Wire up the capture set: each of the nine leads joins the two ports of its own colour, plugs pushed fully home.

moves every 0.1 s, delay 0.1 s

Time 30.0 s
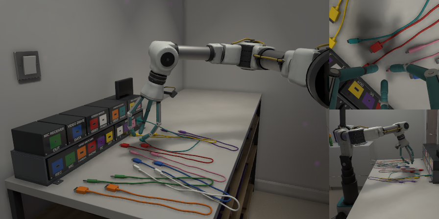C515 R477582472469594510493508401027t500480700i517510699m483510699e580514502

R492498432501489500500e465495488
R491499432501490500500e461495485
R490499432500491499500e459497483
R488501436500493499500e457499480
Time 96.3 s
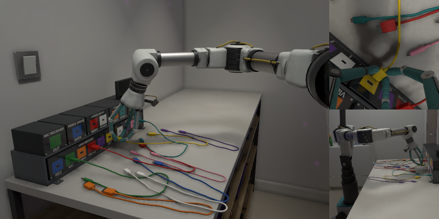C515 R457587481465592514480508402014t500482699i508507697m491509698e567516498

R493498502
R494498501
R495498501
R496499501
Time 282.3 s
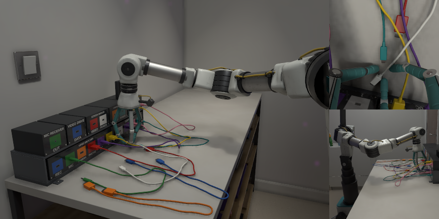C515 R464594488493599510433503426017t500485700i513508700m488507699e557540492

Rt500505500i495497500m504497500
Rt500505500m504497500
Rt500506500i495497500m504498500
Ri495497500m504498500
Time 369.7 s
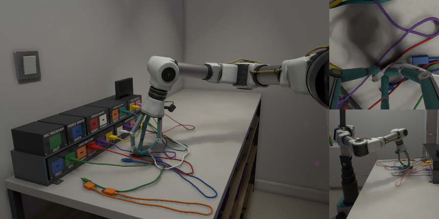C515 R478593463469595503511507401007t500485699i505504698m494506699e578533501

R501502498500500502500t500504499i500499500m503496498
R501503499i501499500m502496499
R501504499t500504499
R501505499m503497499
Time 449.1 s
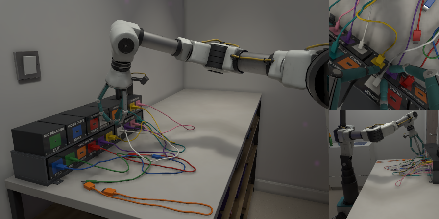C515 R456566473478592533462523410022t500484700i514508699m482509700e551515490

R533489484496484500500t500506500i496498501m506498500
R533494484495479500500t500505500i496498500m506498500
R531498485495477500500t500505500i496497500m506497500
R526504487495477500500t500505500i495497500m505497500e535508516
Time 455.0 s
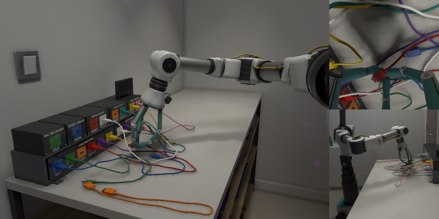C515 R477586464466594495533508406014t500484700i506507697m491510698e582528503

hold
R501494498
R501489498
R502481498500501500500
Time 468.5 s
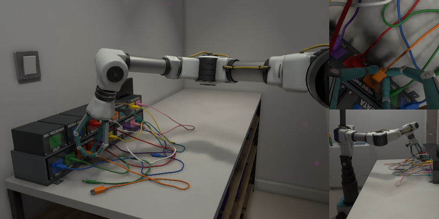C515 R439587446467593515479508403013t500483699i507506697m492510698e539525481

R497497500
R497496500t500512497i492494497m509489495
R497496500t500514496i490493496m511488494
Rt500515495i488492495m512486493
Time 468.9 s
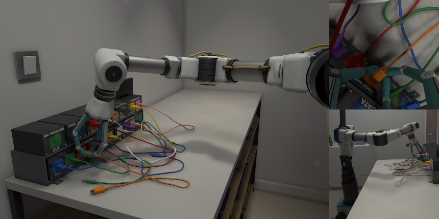C515 R439587446467593515479508403013t500483699i508506697m493510698e539525481

R498497500
hold
hold
R497498500500501500500t500520493i481488491m518483490
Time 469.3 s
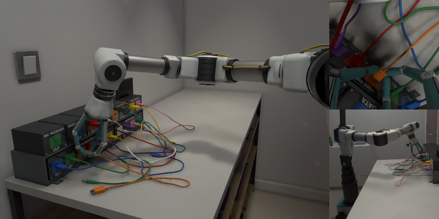C515 R438586446468593515479508403013t500483699i507506697m493510698e539525480

R495498501500502500500t500521493i480487491m520482489
R494497501500503500500i480487490
R493497501500504500500t500521492m518481489
R492497501
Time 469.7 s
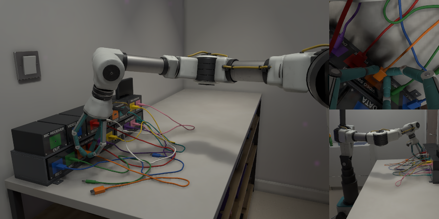C515 R438586446469594515477508403012t500483699i508506697m495510697e537525479

R492498502500503500500
R491497502500503501500i479488491m516481490
R490497502500504501500
R489497503501504501500i479487491m518482490
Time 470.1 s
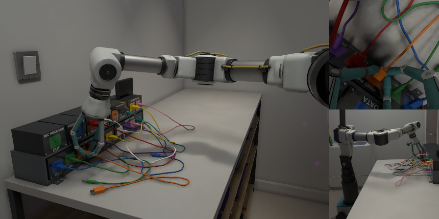C515 R437586446470594516473508404013t500483698i508506697m496510697e536525478

R491498502501503500500
R491497502501502501500
R492498502
hold
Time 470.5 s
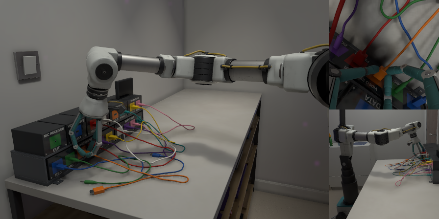C515 R436586447472594517470508405013t500482699i510506697m500510696e534524476

hold
R497498500t500512497i488494496m507491496
R501498498t500501500i499500500m499500500
R503498497t500499500i501501500
R505496497t500499500i501501500m498501500
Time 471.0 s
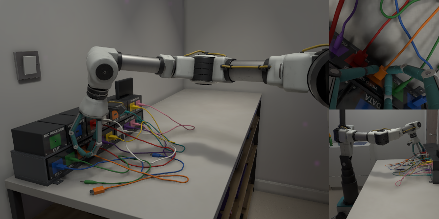C515 R436586447471594517470508405015t500482699i511505697m500510697e535524477

R506492496500500500500t500499499i502501500
R508487496t500499499i502501500m498501499
R510479495t500498499i502501500m499500500
R514472495t500501501i501502502m493494503
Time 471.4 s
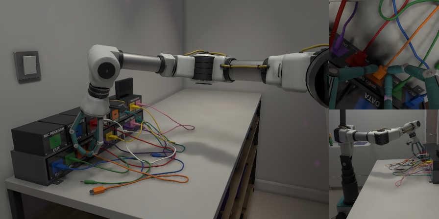C515 R438584446471594517470508405019t500479698i513507697m498511696e536523478

R525465495i500501502m494493503
R539464495i499500502m497494502
R554470497t500504500i497498500m502497500
R564479500t500505500i496498500m504498500e539492530
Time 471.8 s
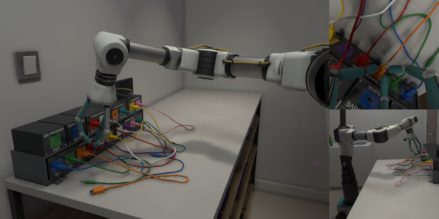C515 R447573444471594517470508405017t500481699i513508699m492505699e542518483

R570488504499500499500i496497500m504498500
R571494508t500504500i496498500m503498500
R571498512499499498500t500504500i496498500m503498500
R567505516t500504500i496498500
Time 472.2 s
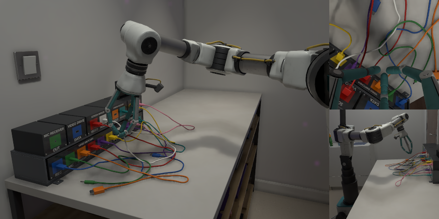C515 R467569446470594517470507405007t500486699i509505699m496503699e554517492

R553518519t500504500i496498500
R536531520t500504500i495497500
R519536515t500505500i495497500
R508532508t500505500
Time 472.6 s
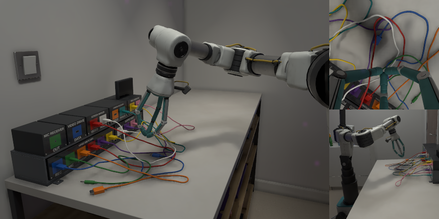C515 R487576453471594516471507405001t500491700i506503700m496502700e574522501

R503520501t500505500i496498499
Rt500503499i494497498m504498499
Rt500505498i491495496m508496497
R500500499
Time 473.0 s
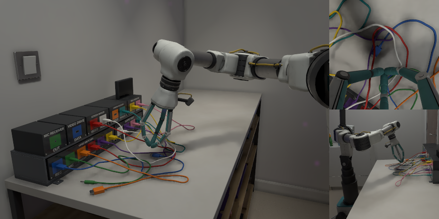C515 R488583455472595516471507405000t500493700i505503701m495503700e575524501

Rt500505498
R500499499
R503503500500497500500
R508510503499491499500e519502505
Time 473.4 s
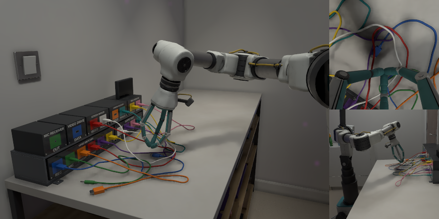C515 R488583455472595516472507404000t500494700i505503701m496502700e575525501

R510519504499487499500e524505506
R508525504499487499500m507496497
R505524504500490499500
R504517508
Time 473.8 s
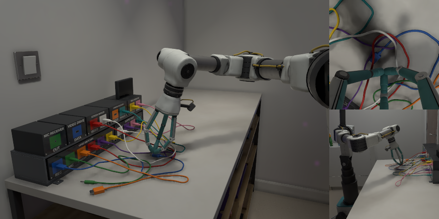C515 R491590456471595511484507401000t500494700i505503701m496502700e581526503

R505509512t500503498i495497497m505497497
R506502516t500496499i502501498m497502498
R506500514t500488500i511506499m488507499
R504499508t500486501i513508500m486508501
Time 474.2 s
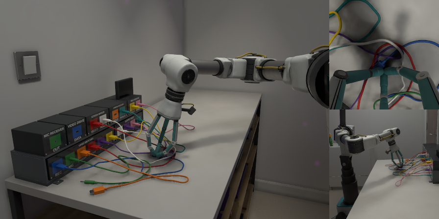C515 R493593461471595510487507401006t500489699i508504699m493504698e586527504

Rt500487501m489507501
Rt500495500
R500499499
R501501499
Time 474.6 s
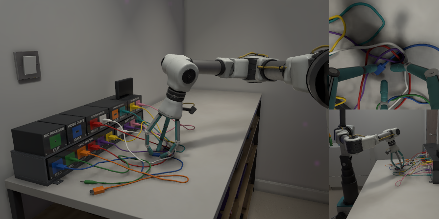C515 R493593462471595510487507401030t500478699i518511700m482511699e587527504

R501504499
R501509499
R500509499t500505500i495497500m504497500
R500509499
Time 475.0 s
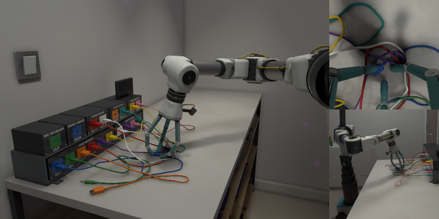C515 R493595462471595511487507401027t500478699i515509698m482510699e588528504

R500509499m504497500
R500510498t500504500i497498501m504498500
Ri497498500m504498500
Ri497498501m504498500
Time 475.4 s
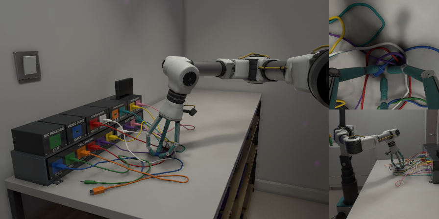C515 R493595463470595512487508401017t500481699i510506699m488507699e587528504

Rt500503501i497498500m504498500
Ri497498500m504498500
Ri496497500m504498500
Rt500498501m504498500
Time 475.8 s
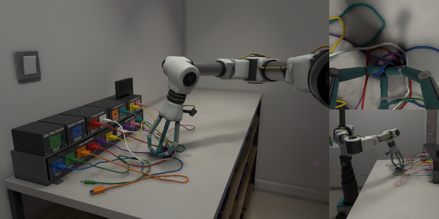C515 R493595463470595512487509401011t500481699i507504700m492504699e587528504

Ri501500500m504498500
Ri501500500m504497500
Rt500498501m504497500
Rt500497501m505497500
Rm505497500
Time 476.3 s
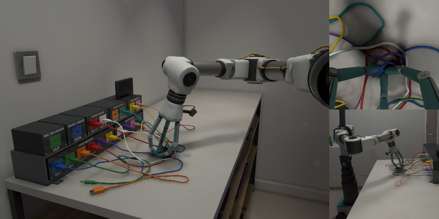C515 R493595462470595512487508401009t500478698i507503699m497501701e587528504

Rt500503500i493497498m507497497
Rt500509498i487494495m513493493
Rt500513497i482491492m518491490
hold
Rm517491491
hold
R501507498
R500505497
R498504495
R495504492
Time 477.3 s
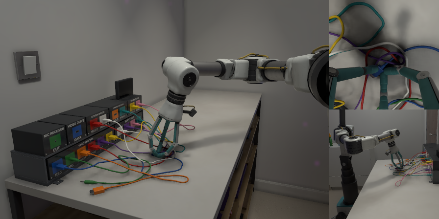C515 R493595462471595512487508401006t500480697i506502699m498500700e587528504

R492504489
R490504488
R491504490
R494504493
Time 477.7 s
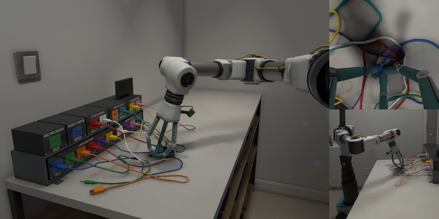C515 R490595460471595512487508401006t500480697i506501699m499499699e583529503

hold
hold
hold
R500501498t500510498i485495494m513494493
R500498499499499500500t500505500i496501498m501501498
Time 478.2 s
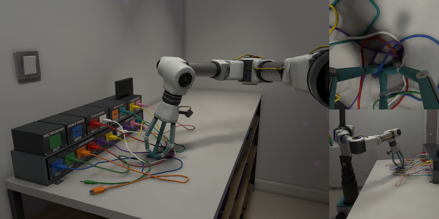C515 R490595459471595512487508401006t500480697i506500699m499499699e582529503

R501495501499495500500t500500501i508508500m488509500
R502494504499491500500t500497502i513510501m483511501
R502494506499488500500
R502495506499488500500m492505501
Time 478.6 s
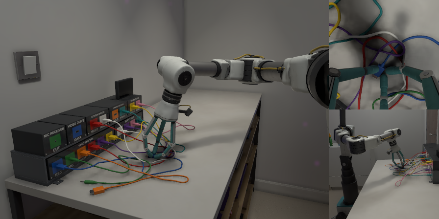C515 R490594460471595509493507400023t500480699i515509699m486508699e585528503

R502497503500491500500
R501499501
hold
hold
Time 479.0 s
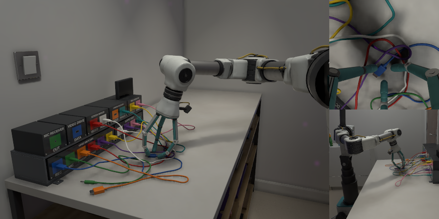C515 R490594461470595506503507400031t500478700i519511699m481511699e587528504

hold
R500500501500498500500
R500502503500495501500e508498501
R500506503
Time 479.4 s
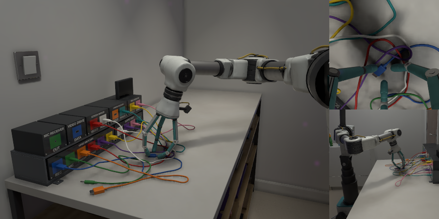C515 R490594462470595505505507400031t500478700i519511699m481511699e588528504

R501509502t500503500i498499500m502499500
R500509500t500505500i497498500m504498500
R500509500t500505500
Rt500499500i500499502m504497500
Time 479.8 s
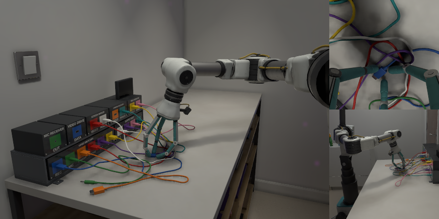C515 R490596462469595504507507401020t500482700i511508697m485509699e589528504

R500507499t500498500i502499503m504497500
R500507499500500499500i502499503m504497500
Ri502500503m504498500
Ri505502503m504498500
